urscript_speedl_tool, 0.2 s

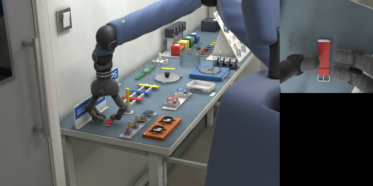R -154 753 1681, 1 100 -1, -98 1 18, 22, tips 0 -23 158, 15 21 160, -15 22 160. Base. Camera 768, -1 36 93, 100 3 0

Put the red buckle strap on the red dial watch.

speedl(in_tool([0.000, -0.010, 0.012, -0.03, -0.02, -0.08]), a=5)
rq_move(218)
set_thumb([0.000, 0.000, 0.000])
set_index([0.000, 0.000, 0.000])
set_middle([0.000, 0.000, 0.000])
set_base([0.000, 0.000, 0.00])
